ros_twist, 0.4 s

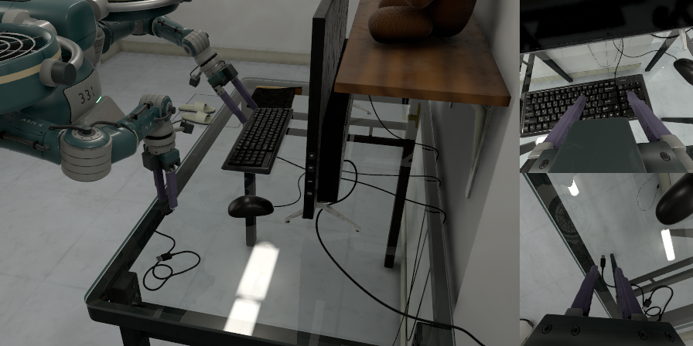R 285 5 47, 0 -1 -100, 87 -50 0, 32. L 388 349 121, 62 -3 -79, -6 -100 0, 80. Camera 720 -861 713, -20 82 -53, 97 24 -1

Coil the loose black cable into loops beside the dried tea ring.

right_twist: {linear: {x: -0.007, y: 0.015, z: -0.037}, angular: {x: -0.01, y: 0.00, z: 0.07}}
right_gripper: {position: 0.032}
left_twist: {linear: {x: 0.000, y: 0.000, z: 0.000}, angular: {x: 0.00, y: 0.00, z: 0.00}}
left_gripper: {position: 0.080}
